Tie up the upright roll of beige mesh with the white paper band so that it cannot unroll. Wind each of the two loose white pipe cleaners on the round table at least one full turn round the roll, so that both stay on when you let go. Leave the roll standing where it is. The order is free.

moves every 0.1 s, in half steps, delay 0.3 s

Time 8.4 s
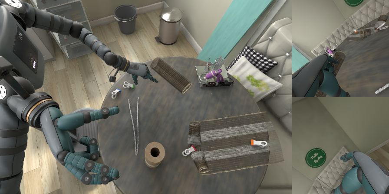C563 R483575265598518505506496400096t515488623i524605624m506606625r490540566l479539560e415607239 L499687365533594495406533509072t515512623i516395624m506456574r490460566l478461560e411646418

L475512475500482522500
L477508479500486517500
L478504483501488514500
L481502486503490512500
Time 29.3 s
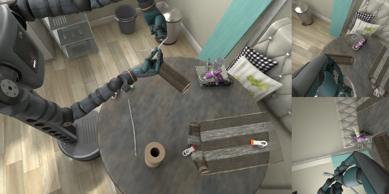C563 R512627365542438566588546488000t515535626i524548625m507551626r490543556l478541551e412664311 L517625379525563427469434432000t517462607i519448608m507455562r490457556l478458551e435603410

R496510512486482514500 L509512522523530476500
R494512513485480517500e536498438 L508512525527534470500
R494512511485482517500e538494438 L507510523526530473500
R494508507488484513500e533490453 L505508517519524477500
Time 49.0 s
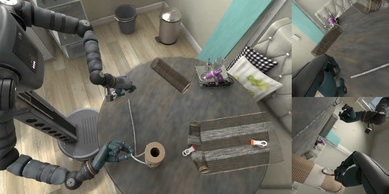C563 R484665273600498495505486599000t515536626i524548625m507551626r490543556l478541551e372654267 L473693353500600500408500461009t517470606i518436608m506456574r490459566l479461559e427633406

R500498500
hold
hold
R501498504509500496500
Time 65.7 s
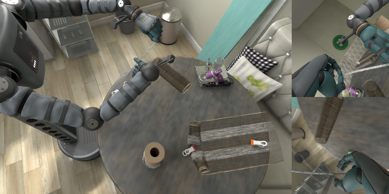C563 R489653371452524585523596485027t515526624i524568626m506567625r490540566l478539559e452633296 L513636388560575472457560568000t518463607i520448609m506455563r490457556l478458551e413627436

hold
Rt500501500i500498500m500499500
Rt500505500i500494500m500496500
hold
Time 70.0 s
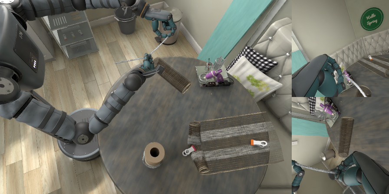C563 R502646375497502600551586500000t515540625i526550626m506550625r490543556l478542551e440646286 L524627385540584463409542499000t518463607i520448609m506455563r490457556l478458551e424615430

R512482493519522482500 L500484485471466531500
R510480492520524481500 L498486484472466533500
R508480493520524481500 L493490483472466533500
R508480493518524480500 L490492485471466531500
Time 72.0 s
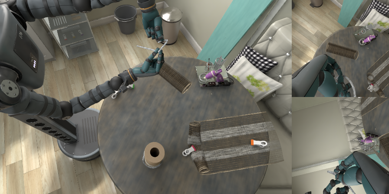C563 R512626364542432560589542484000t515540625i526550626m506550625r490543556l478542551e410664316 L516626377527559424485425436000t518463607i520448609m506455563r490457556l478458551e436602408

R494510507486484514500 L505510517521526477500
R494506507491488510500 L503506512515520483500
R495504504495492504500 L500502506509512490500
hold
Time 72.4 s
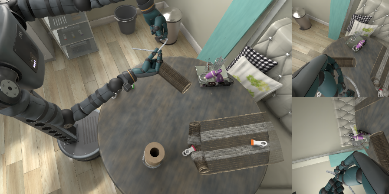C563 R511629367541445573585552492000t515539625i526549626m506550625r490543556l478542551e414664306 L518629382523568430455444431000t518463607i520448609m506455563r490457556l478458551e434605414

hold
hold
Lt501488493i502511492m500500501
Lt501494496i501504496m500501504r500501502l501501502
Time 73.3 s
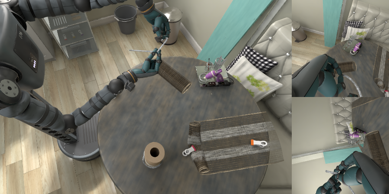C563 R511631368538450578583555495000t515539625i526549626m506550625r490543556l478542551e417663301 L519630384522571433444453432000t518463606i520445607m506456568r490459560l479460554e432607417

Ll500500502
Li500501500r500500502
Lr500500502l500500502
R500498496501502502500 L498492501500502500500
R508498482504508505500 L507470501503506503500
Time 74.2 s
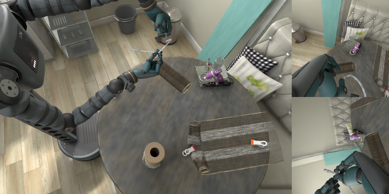C563 R512631365543450575581557492000t515539625i526549626m506550625r490543556l478542551e416663302 L521626384518573434442454433010t518471607i518436608m507456574r490459565l478460559e434604415

R531496442514522514500e504496533 L447496442553508503500
R532496444516522513500e513494521 L445498444554510500500e504474466
R529496448513520512500e516492513 L456500453549512500500e502462467
R525494454511518511500e518492508 L475514465537510500500e502472462
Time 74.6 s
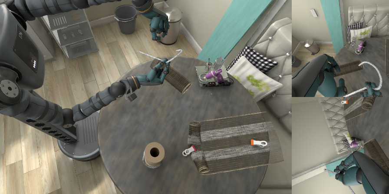C563 R520630352558447562574566487000t515539625i526549626m506550625r490543556l478542551e414664308 L513621375511592462439476424010t518471607i518436608m507456574r490460566l479461560e436596406

R520496464510514509500e517492504 L493524473525510503500e502486461
R514498475507510506500e514494503 L507526480512508504500e500492463
R507498486503506503500e510496503 L510520487505506502500e502496471
R500498496e507498501 L505508496
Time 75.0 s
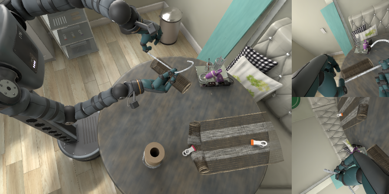C563 R527629340571447547566574484000t515539625i526550626m506550625r490543556l478542551e416663311 L506624366510599494433502425010t518471607i518436608m507456574r490460566l479461560e437590399

Re504498500
R494498502500500500500
R496498501
hold
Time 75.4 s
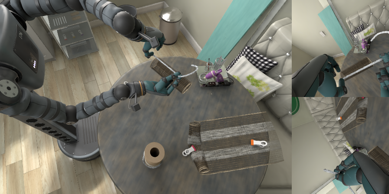C563 R529629337573448543563576484000t515540625i526550626m506550625r490543556l478542551e418662311 L508627364508600498431504428010t518471607i518436608m507456574r490460566l479461560e437589393

hold
hold
R497498503 L495500504
hold
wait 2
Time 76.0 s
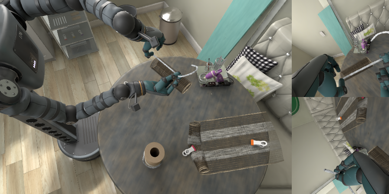C563 R529629337573448543563576484000t515539625i526550626m506550625r490543556l478542551e418662311 L508627364508600498431504428010t518471607i518436608m507456574r490460566l479461560e437589393

L496508501
L496516501
L498520501
L498522501
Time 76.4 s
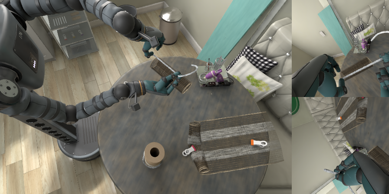C563 R529629337573448543563576484000t515539625i526550626m506550625r490543556l478542551e418662311 L508627364508600498431504428010t518471607i518436608m507456574r490460566l479461560e437589394

L496520500500498500500
L496512501
L496504501
hold
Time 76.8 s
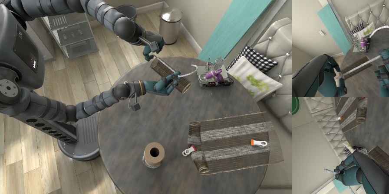C563 R529629338573448543563576484000t515539625i526550626m506550625r490543556l478542551e418662311 L508632364508600498431504428010t518471607i518436608m507456574r490460566l479461560e437591394

hold
L496500501t500495499i500505500
hold
Lt500495500i500505500
Li501505500
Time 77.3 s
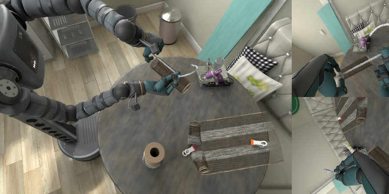C563 R529629338573448543563576484000t515539625i526550626m506550625r490543556l478542551e418662311 L508633364508600498431504427010t518471607i518436608m507456574r490460566l479461560e437592394

Li501505500
Lt500499500i501505500
Lt500498500i500505500
Lt500497500i500505500
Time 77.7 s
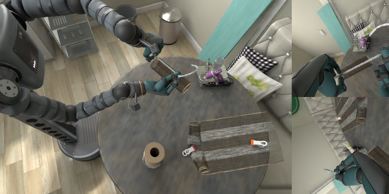C563 R529629338573448543563576484000t515539625i526550626m506550625r490543556l478542551e418662311 L508634364508600498431504427001t518465607i519442608m507456574r490460566l479461560e437592394

Lt500496499i501505499
Lt500496499i501505498
Lt500494499i501506498
Lt500495497i500505497r500500499l500499499
Lt501490494i502509494m500500497r500500497l501500497
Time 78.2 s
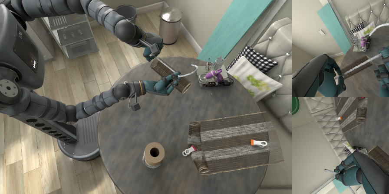C563 R529629338573448543563576484000t515539625i526550626m506550625r490543556l478542551e418662311 L508634364508600498431504427000t518464607i519447609m507456574r490460566l479461560e437592394

Lt502486491i503513490
Li503513491m500500497r500500497l501500497
Li503512492m500500497r500500497l501500497
Lt501487493m500500497
Lm500500497r500500497l500500498
Lm500500497r500500497l500500498
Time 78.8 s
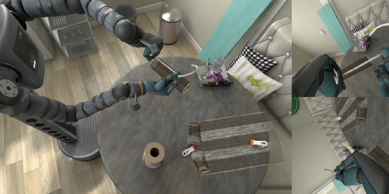C563 R529629337573448543563576484000t515539625i526550626m506550625r490543556l478542551e418662311 L508633364508600498431504427000t518463607i519448608m507456571r490460563l479461557e437592394

Lm500500497l500500498
Lm500500497r500499497l500499498
Lm500500497
Ll500499499
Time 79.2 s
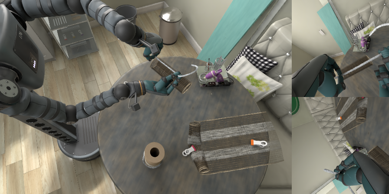C563 R529629338573448543563576484000t515539625i526550626m506550625r490543556l478542551e418662311 L508633364508600498431504427000t518463607i519448608m507456567r490460560l479461554e437592394

R497498503498496501500 L493500505503508501500m500499498r500499499l500499499
R495500509494490502500 L490502506508518499500
R493500514492482501500 L485506510516530496500r500499499l500499499
R491502516487474501500 L481508512520544496500r499499499l500499499
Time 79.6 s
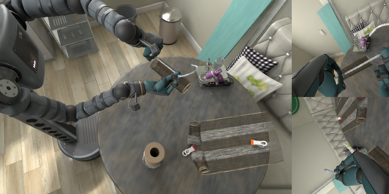C563 R529629338573448543563576484000t515539625i526550626m506550625r490543556l478542551e418662311 L508633364508600498431504427000t518463607i519448608m507456564r490459557l479460552e437592394

R490502517486470501500 L478508511523550497500r499498499e491494553
R488504518486468501500e536470406 L478508509525550497500
R488504518484468502500 L477508507526552496500
R487506516484468502500 L477508503525552497500
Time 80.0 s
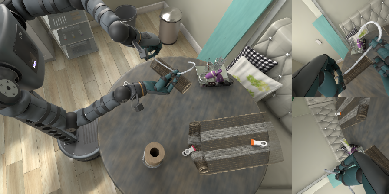C563 R528630341567452556564576488000t515540625i526550626m506550625r490543556l478542551e421661301 L506635366510599507417512446000t518463607i519448608m507455563r490458556l478459551e437593402

R484506515484468502500 L477510503525552497500
R484506513484468502500 L477510501524552495500
R484508513484468502500 L476510499524552495500
R482508514484468504500 L476508499525550497500e485494532
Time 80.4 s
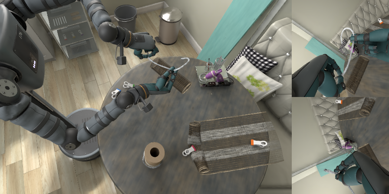C563 R525631345552460575565576495000t515539625i526550626m506550625r490543556l478542551e428654282 L502637367518596521403521486000t518463607i519448608m507455563r490457556l478458551e434591413

R481506512486468503500 L478506498525550497500e484490530
R480506510486468501500 L481506495525552497500e483490528
R480506510484468502500 L483506496525552497500e484492526
R480506508484468504500 L485504495525550497500e487492520
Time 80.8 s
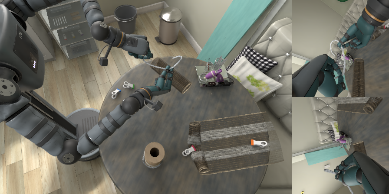C563 R521634348533472590564577501000t515540625i526550626m506550625r490543556l478542551e434642270 L497639367531590529407523529000t518463607i519448608m507455563r490457556l478458551e430590421

R478506509486468501500 L487502494525550497500e486486519
R477508507486468501500 L491500493525552497500e487480511
R478506504486470501500 L495496493524552495500e488472507
R478506504486470501500 L500492496524552495500e491468499
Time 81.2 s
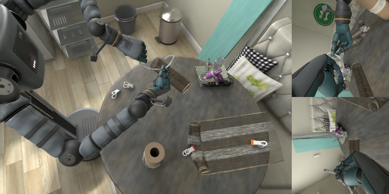C563 R517636350511483598561579507000t515540625i526550626m506550625r490543556l478542551e438637269 L495640366546583531427516566000t518463607i519448608m507455563r490457556l478458551e427588427

R480506504486470501500 L508488499523548497500
R483504500488476503500 L515484505519538499500
R485504500490480502500 L520482507516532498500
R485504500490480502500 L520480507516532496500
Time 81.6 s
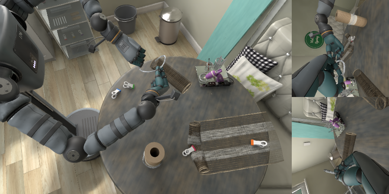C563 R512638351487494599558581513000t515540625i526550626m506550625r490543556l478542551e443634272 L495639364560576525459502591000t518463607i519448608m507455563r490457556l478458551e424582429

R485504500490480502500 L514484503516536496500e506520504
R485506500490478502500 L508490499516538498500e513556516
R482506498487476501500 L500496496520542496500e517562510
R481504495486472501500 L495498487524548495500
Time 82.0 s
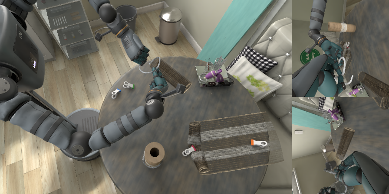C563 R508640351470501595554583516000t515540625i526550626m506550625r490543556l478542551e447631275 L500635365567572518485490598000t518463607i519448608m507455563r490457556l478458551e423573425

R480504493486472501500 L491500482525548497500
R481504495487474501500 L491500482522544496500
R488502496 L495498493512524497500
R499498503502504499500 L499498509496494500500
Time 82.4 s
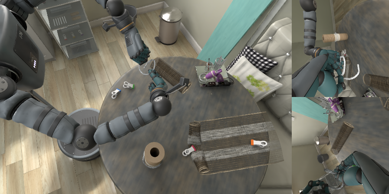C563 R505642349453509588549585518000t515540625i526550626m506550625r490543556l478542551e451626280 L501634363572569506516475596000t518463607i519448608m507455563r490457556l478458551e425584427

R505496507508518499500 L504496520486472501500
R507494508510524498500 L508494525482460503500e489486511
R511492506512526497500 L508494525480456504500e491480506
R513492506514526497500 L508494525479458502500e490480506
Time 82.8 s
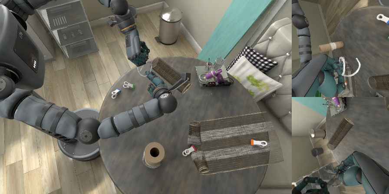C563 R503643349445513582547586518000t515540625i526550626m506550625r490543556l478542551e453624282 L501634361573568499531468590000t518463607i519448608m507455563r490457556l478458551e427586426

R511492506512524497500 L508496520481462501500
R506494504508518499500 L504496516486470501500
R503496503506512500500 L501498508490482502500
R499498503 L498498505
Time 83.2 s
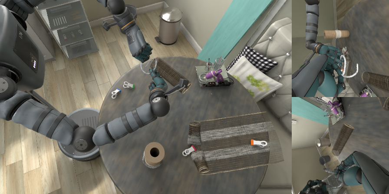C563 R506641350461506592552584517000t515540625i526550626m506550625r490543556l478542551e449629277 L504633367570570512501482598000t518463607i519448608m507455563r490457556l478458551e424582428

L497500503500498500500
hold
hold
hold
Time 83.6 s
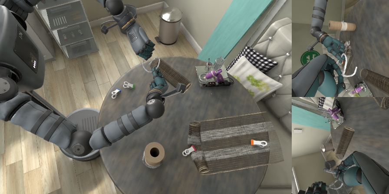C563 R508640351470501595554583516000t515540625i526550626m506550625r490543556l478542551e447631275 L505632369567572516487490599000t518463607i519448608m507455563r490457556l478458551e423579429

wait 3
Lt501489494i502510493m500500501r500500501l500500501
Lt500496497i500502497m500502503r501502503l500500503
Lt500505500i499492499m499501507r500501505l501502506
Lt499507500i498488500r500502506l501502507
Lt500509501i499488500m500500505l501502505
